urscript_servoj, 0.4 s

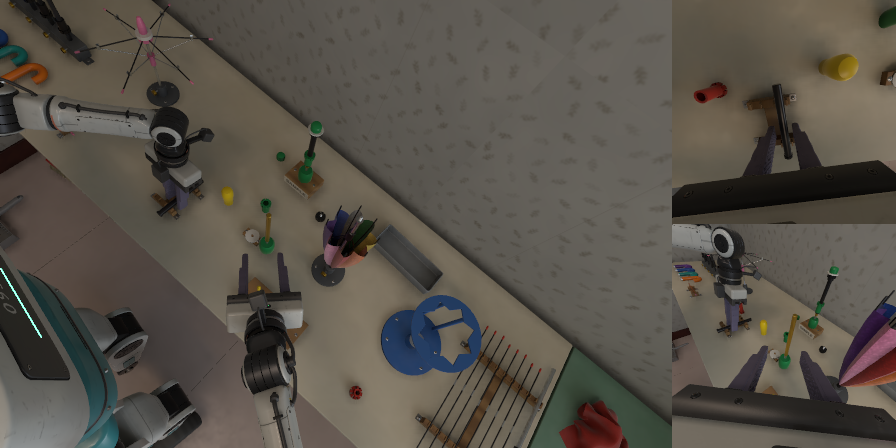R joints 51 59 -77 126 43 -30 22, 445 -54 182, 47 69 -55, 83 -56 0, 60. L joints 37 43 -52 97 62 -98 53, 396 245 30, -17 -3 -98, 18 -98 0, 31. Torso joints 388. Base. Camera 302 -236 935, 39 19 -90, 75 -63 19
servoj([0.8822, 1.0326, -1.3479, 2.2055, 0.7529, -0.5172, 0.3832]) # right
rq_move(136) # right
servoj([0.6535, 0.7427, -0.9115, 1.6943, 1.0839, -1.7017, 0.9185]) # left
rq_move(194) # left
set_torso([0.388])
set_base([0.000, 0.000, 0.0000])

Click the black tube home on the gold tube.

servoj([0.6520, 0.7427, -0.9120, 1.6964, 1.0822, -1.6998, 0.9200]) # left
rq_move(255) # left
